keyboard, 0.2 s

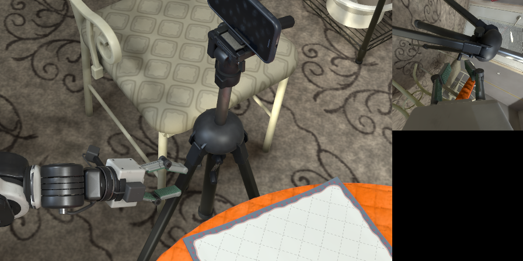R 26 1095 678, 80 47 37, 22 -81 55, 37. Base. Camera 1845, 5 81 59, 100 -6 0

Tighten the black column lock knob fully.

> a10 r6 w7 k8
